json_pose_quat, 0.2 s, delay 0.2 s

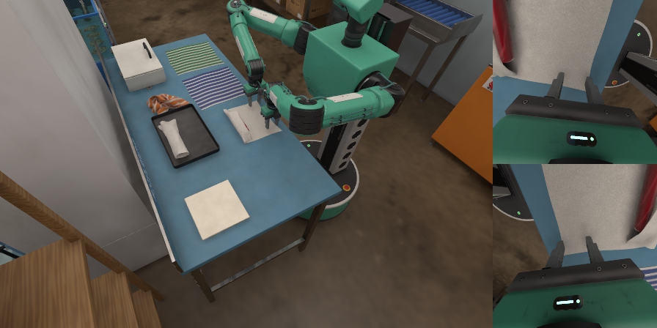R 357 -249 29, 0 0 -100, 100 0 0, 43. L 362 -65 29, 0 0 -100, -100 0 0, 43. Base. Camera 908 715 967, -27 -53 -80, -88 47 -1
{"right": {"position": [0.357, -0.249, 0.029], "rotation": [0.000, -0.706, -0.708, 0.001], "gripper": 0.043}, "left": {"position": [0.362, -0.065, 0.029], "rotation": [0.002, 0.707, -0.708, 0.001], "gripper": 0.043}, "base": [0.000, 0.000, 0.000]}

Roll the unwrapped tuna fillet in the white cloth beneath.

{"right": {"position": [0.359, -0.249, 0.017]}, "left": {"position": [0.361, -0.065, 0.017]}}
